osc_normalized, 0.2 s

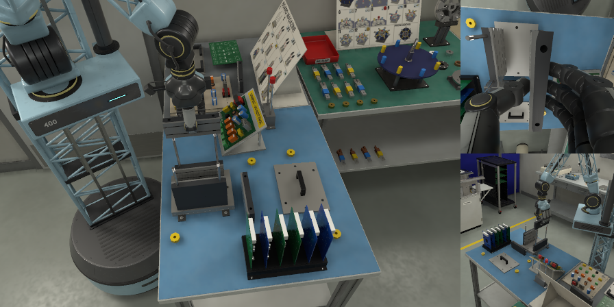R 411 287 280, -7 3 -100, -90 43 8, 17, tips 0 -21 175, 30 19 177, 0 19 178, -30 19 178. Base. Camera 1076 29 928, -58 33 -75, 53 85 -4

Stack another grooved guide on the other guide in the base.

[-0.001, 0.001, -0.032, 0.000, 0.000, 0.000, 0.97, 0.000, 0.000, 0.000, 0.000, 0.000, 0.000, 0.000, 0.000, 0.000, 0.000, 0.000, 0.000, 0.000, 0.000, 0.000]
